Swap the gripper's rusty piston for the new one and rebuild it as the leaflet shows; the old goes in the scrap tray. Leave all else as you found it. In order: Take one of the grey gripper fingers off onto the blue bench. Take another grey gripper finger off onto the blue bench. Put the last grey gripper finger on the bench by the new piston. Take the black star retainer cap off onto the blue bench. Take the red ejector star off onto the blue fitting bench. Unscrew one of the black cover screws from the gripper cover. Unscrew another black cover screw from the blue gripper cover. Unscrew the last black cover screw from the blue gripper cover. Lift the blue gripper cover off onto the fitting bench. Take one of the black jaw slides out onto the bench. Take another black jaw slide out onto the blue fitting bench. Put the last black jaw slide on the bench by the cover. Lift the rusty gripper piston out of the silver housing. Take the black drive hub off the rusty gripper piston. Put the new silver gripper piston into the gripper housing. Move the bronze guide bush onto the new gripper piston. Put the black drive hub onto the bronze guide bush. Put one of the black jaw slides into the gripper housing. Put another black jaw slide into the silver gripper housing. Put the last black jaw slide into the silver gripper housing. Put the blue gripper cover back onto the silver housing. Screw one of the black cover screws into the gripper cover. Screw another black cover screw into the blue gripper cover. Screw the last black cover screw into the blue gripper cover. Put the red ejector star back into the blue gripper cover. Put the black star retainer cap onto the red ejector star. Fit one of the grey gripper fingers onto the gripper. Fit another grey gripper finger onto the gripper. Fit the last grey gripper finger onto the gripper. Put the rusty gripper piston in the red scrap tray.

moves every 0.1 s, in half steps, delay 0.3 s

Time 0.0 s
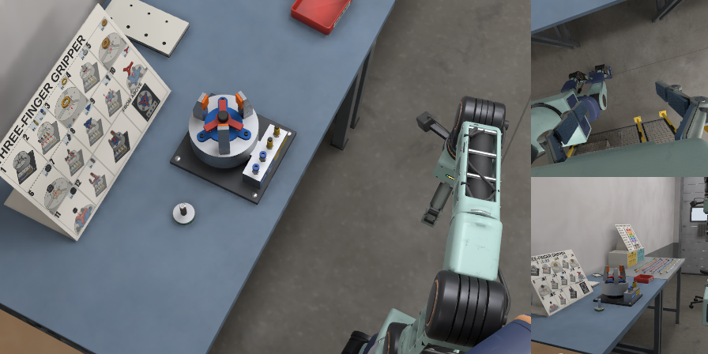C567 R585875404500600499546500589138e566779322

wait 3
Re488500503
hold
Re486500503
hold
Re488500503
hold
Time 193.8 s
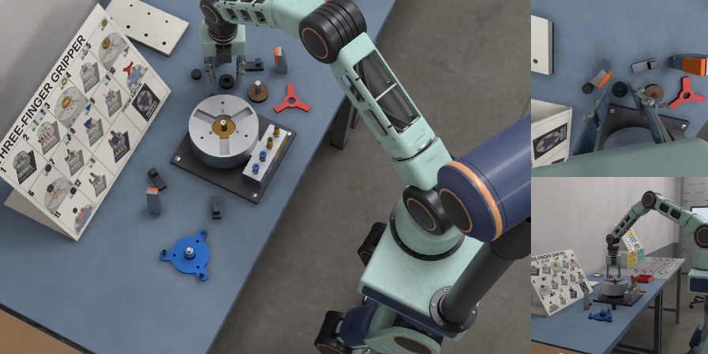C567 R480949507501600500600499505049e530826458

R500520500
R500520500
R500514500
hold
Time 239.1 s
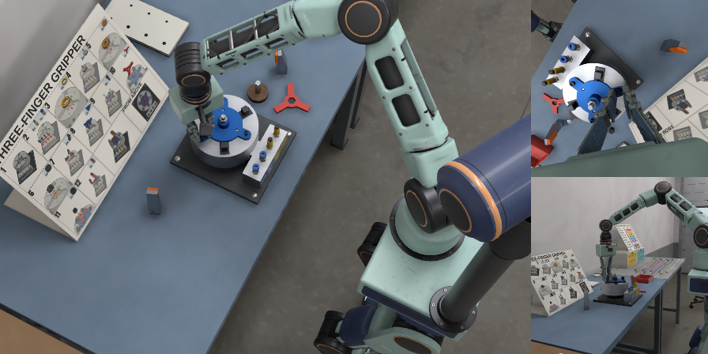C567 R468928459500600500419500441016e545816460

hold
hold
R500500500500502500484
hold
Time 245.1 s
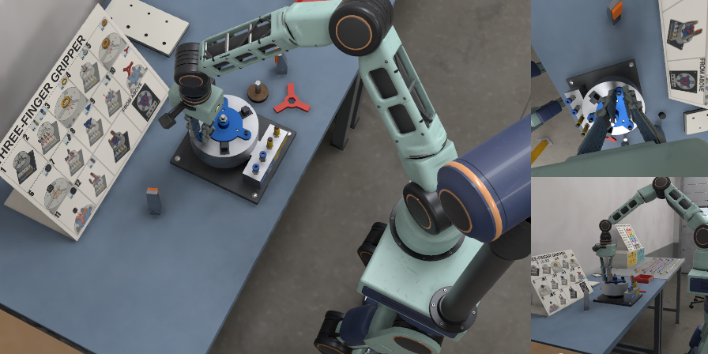C567 R468929459500600500407500537016e541810452

R500500500500392500500
R500500498500392500500
R500502500500400500500
R500502500498436500500
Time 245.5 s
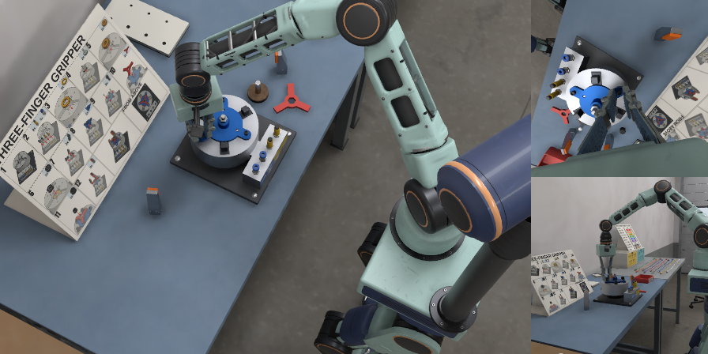C567 R468928459500600500409500459016e544815459

R500500500500478500500
hold
hold
R500500500500500500484
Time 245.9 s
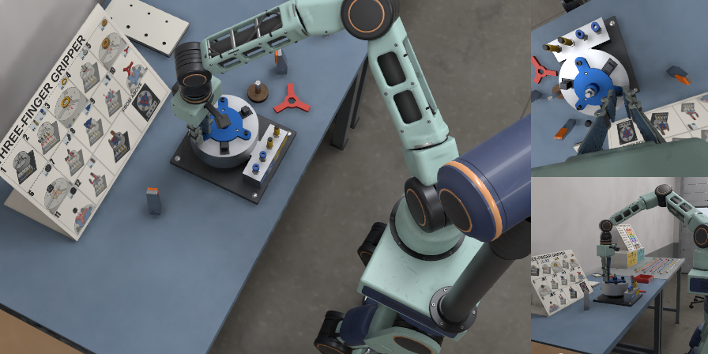C567 R468929459500600500447500415016e546819464

hold
R500500500
hold
R500500500498508500500
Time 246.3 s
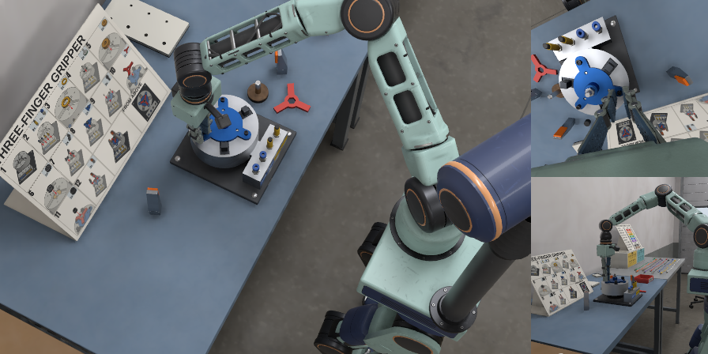C567 R468928459500600500447500415012e546819464

R500500500498546500500e496496494
R500502500500586500500
R500502500502604498500
R500502500500606498500
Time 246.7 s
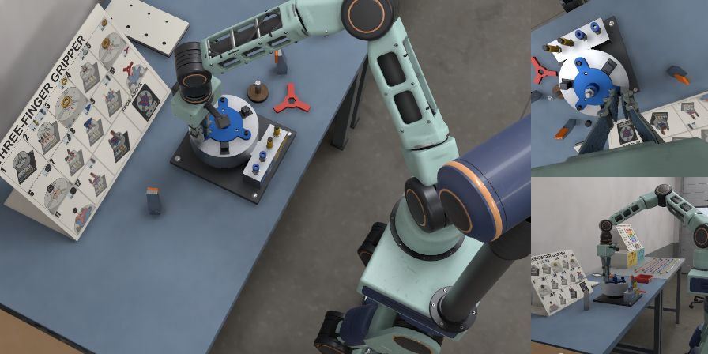C567 R468928459500600499442499418008e546819464

R500502500500606500500
R500502500500608500500e486480473
R500502500502608500500
R500502500502608498500
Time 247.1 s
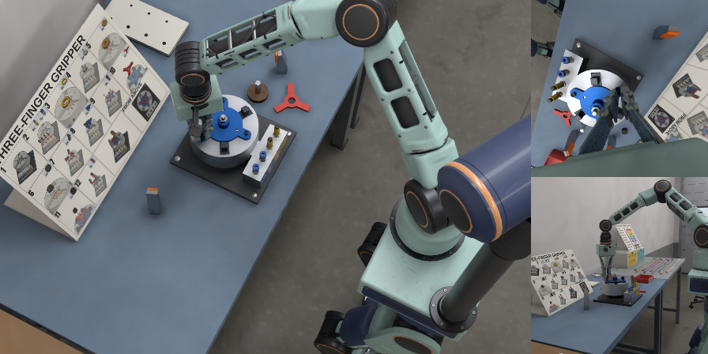C567 R468928459500600499402500482008e544814458

R498502500500606498500
R498502500500608500500
R498502500500608500500
R498502500502608500500e486488473
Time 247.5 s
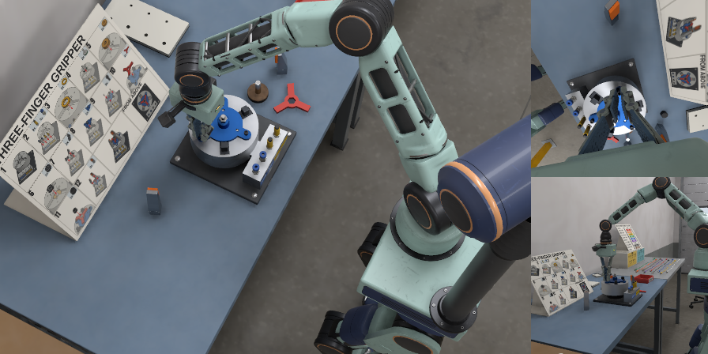C567 R468928459501600500419501558008e541810452

R498502500502606500500
R498502500500608500500
R498502500500608500500
R498502500500606500500
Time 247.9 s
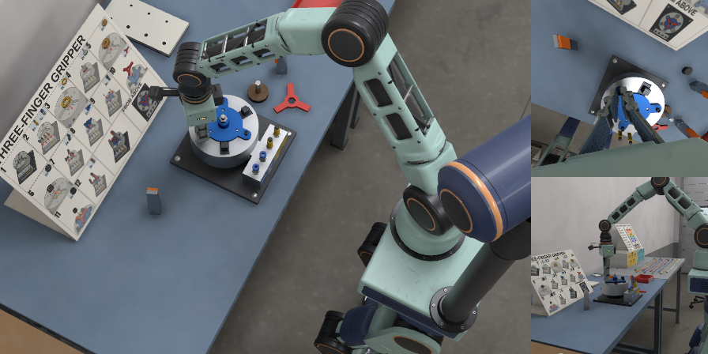C567 R468928459501600500486500599008e538806445

R498502500502606500500
R498502502502608500500
R498502502500608500500
R498502502500608500500
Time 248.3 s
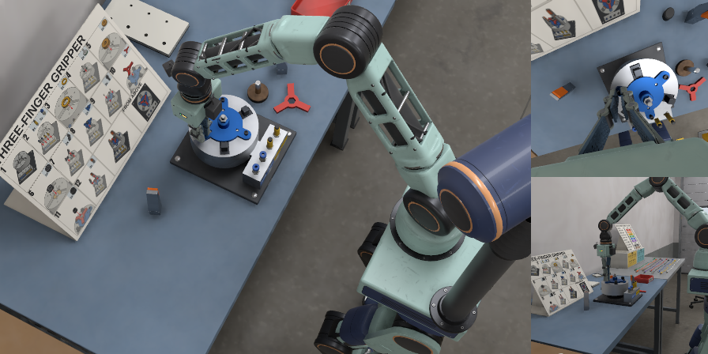C567 R468929459501600499561500579008e534804438

R498502502502606500500
R500502502502606500500
R500502502502608500500e486500475
R500502502500608500500
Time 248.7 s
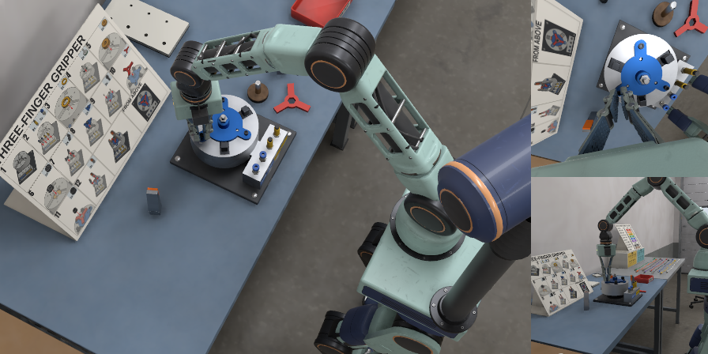C567 R468929459501600499599499510008e531803432

R500502502500608500500
R500502502502600498515
R500502502502564498508
R500502500
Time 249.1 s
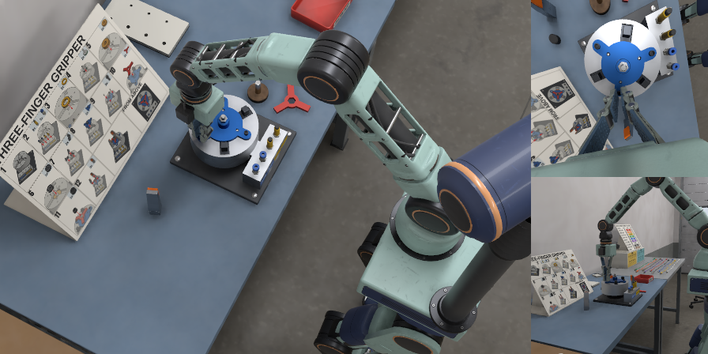C567 R468929459500600499576499435008e528803426

R500500500500502500500
R500500498500492500500
R500500498500454500500
R500500500500414500500
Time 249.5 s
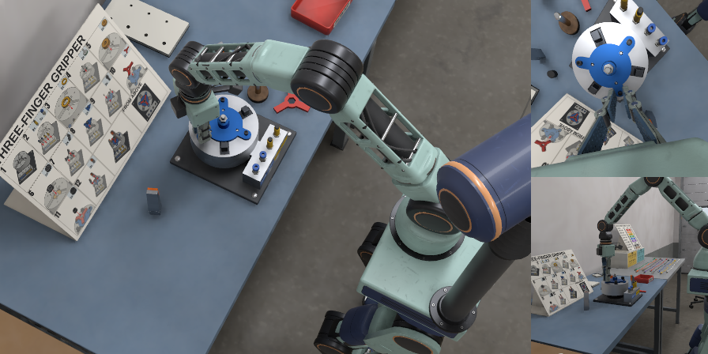C567 R468929459501600500546500411016e525803422

R502500502500398500500
R500500500500392500500
R500500498500394500500
R500500500500392500500e519502537
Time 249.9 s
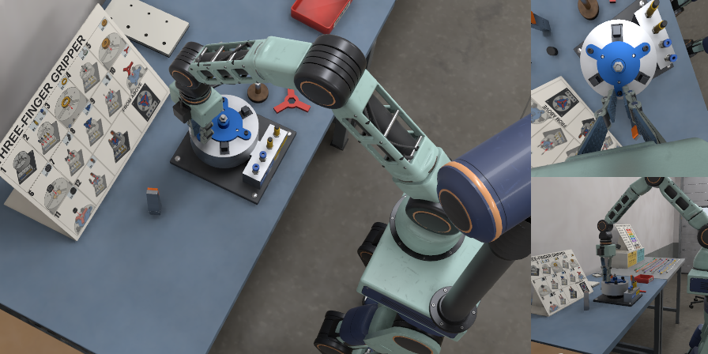C567 R468929459501600500579499439016e527803424

R500500500498392500500
R500500502498392500500
R500500500500392500500
R500500500500394500500
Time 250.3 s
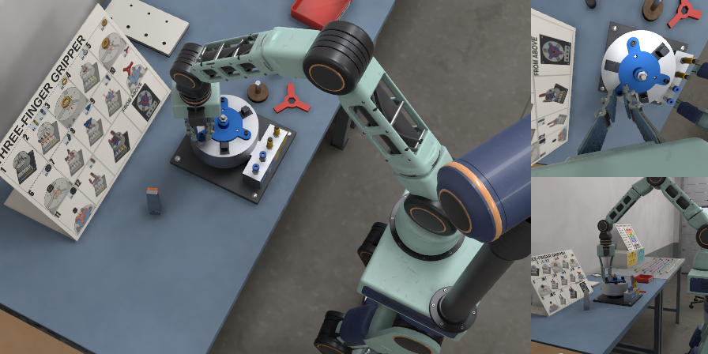C567 R468929459501600500599499514016e530803430

R500500500500394500500
R500500500500394500500
R500502498500392500500
R500502500498392500500e519514537
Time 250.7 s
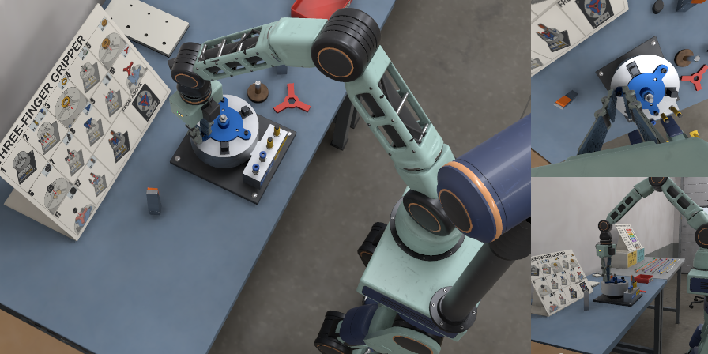C567 R468929459501600500558499581016e533804437

R500500500498392500500
R500500502500392500500
R500500500500394500500
R500500500500394500500e516518535
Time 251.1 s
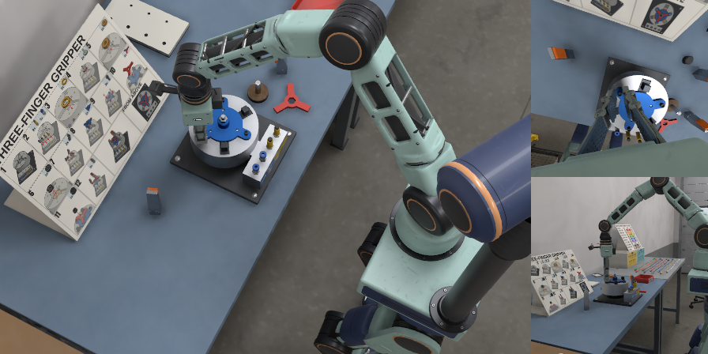C567 R468929459500600500481500598016e537806443

R500500500500392500500
R500500500500392500500
R500500500500394500500
R500500500500394500500
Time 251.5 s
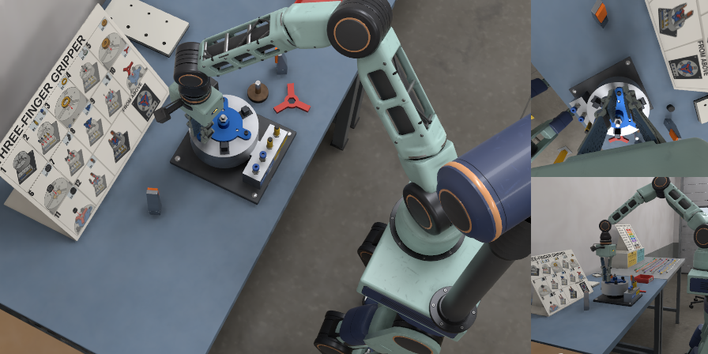C567 R468929459500600500416500554016e540809451

R500500500500394500500e516526533
R500502500500394500500
R500502500500392500500
R500500500500400500500
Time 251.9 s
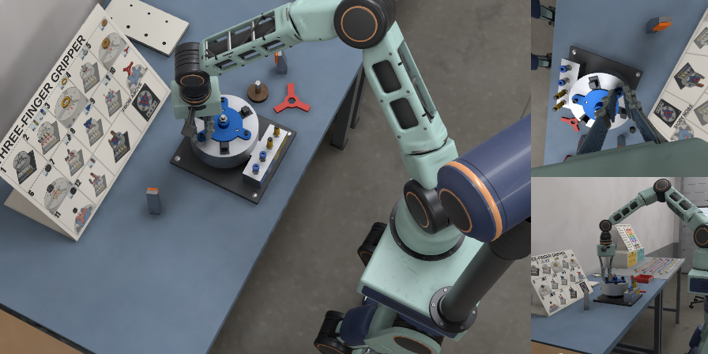C567 R468929459500600500403500477016e543813457

R500500500500438500500
R500500500500478500500
hold
hold
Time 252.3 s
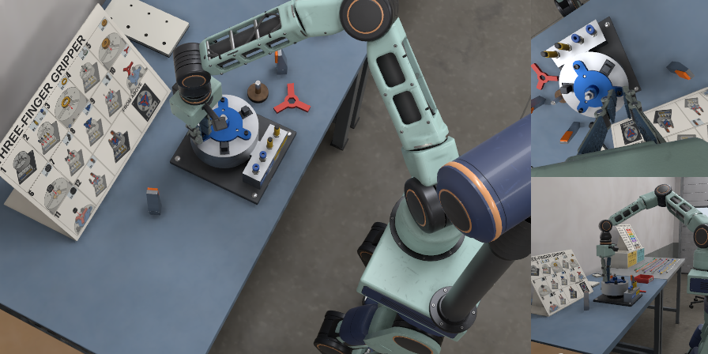C567 R468929459500600500444500417016e546819463

hold
R500502500498502500484
hold
R500500502500500500500
hold
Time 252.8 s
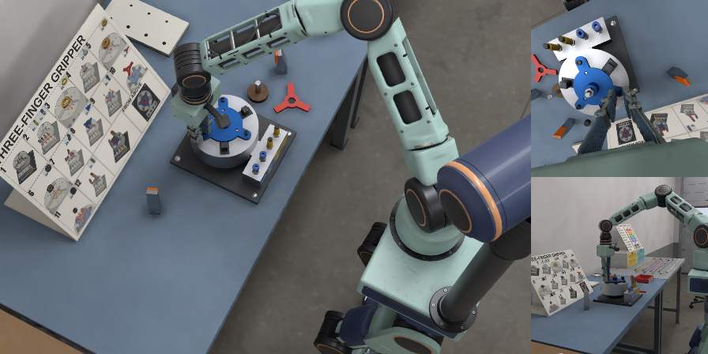C567 R468929458500600500447500415016e546819464

R500500500
hold
hold
hold
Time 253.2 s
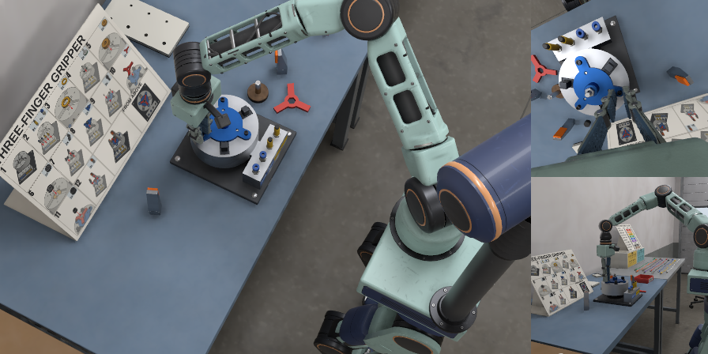C567 R468929459500600500447500415016e546820464

R500500500500508500500
R500500500500544500500
R500500500500584500500
R500500500500604500500e488478477
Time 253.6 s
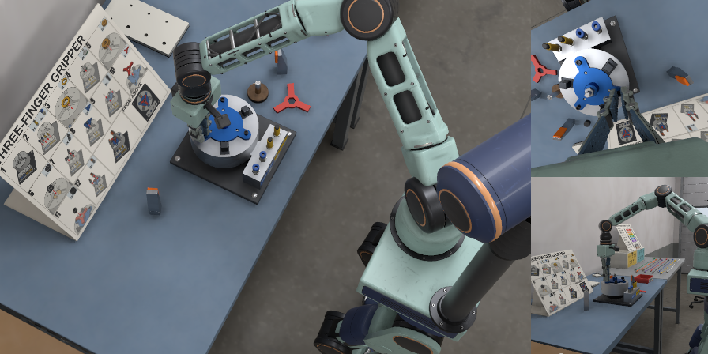C567 R468929459500600500447500415008e546820464

R500500500500608500500
R500500500500608500500
R500500500500606498500
R500500498500608498500
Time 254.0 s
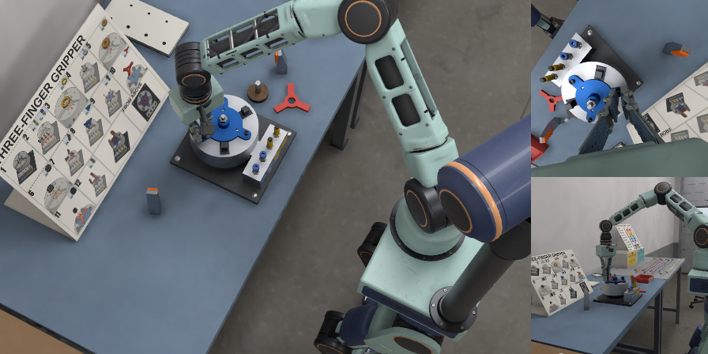C567 R468929459500600499412500453008e545816460

R500500498502606500500
R498500498502608500500e486484471
R498500500500608500500
R498500500500608500500
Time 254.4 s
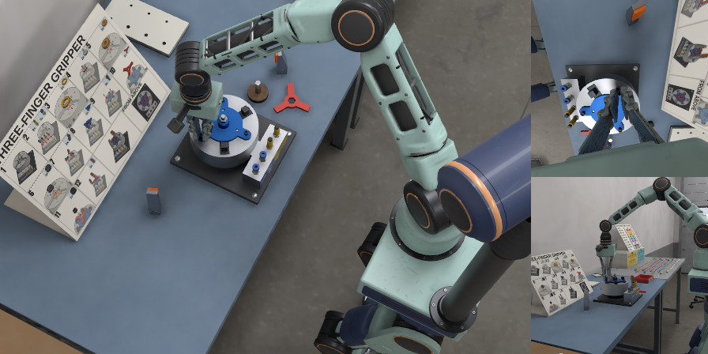C567 R468929459500600499405501532008e542811454

R498500500500606500500
R498500500500608500500
R498500500500608500500
R498500500502608500500
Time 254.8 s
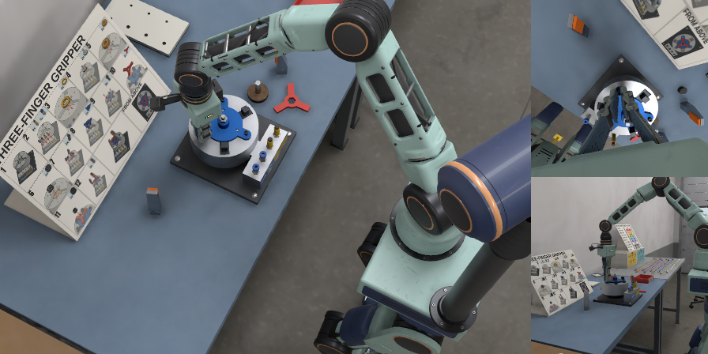C567 R468929459500600500457501590008e539807447

R498500500502606500500
R498500502500608500500
R498502502500608500500
R498502502500608500500e486496475
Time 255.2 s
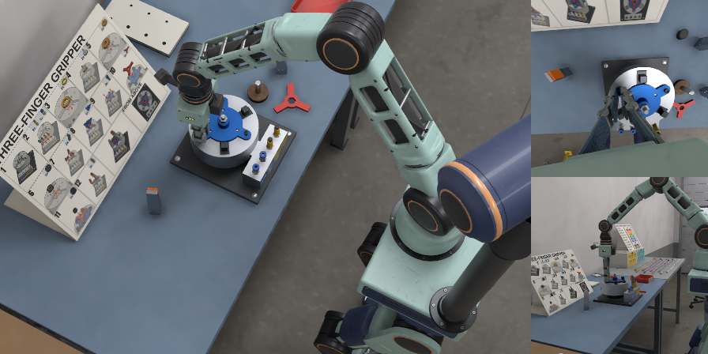C567 R468929459501600500535500594008e535805440

R498502502502608500500
R498502502502606500500
R500502502502606500500
R500502502500608500500
